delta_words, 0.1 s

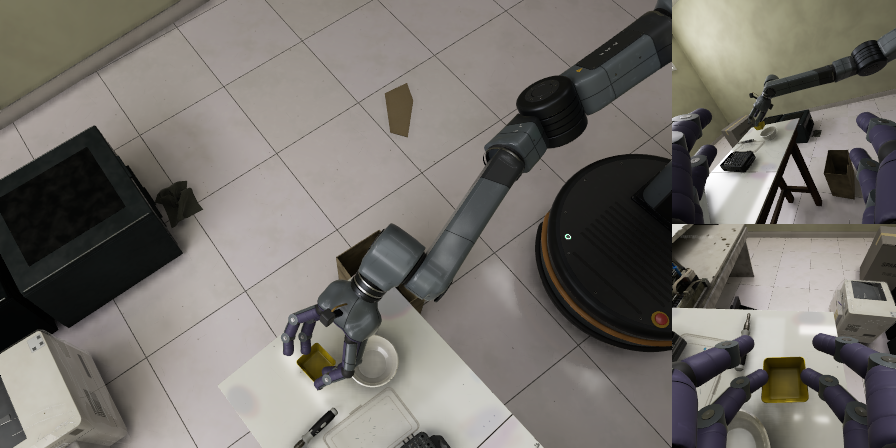R -96 1065 216, -55 65 -52, -69 0 72, 62, tips 22 -41 176, 22 40 176, -22 28 178, -22 -28 178. L 576 880 124, -87 7 49, 47 40 79, 151, tips 22 88 176, 22 -88 176, -22 -88 176, -22 88 176. Camera 1164, -5 91 42, 100 5 0

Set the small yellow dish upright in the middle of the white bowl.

R right 30 up 22 away 1 tipaway 0 open 1t500500500i500500500m500491498r500508498 L right 0
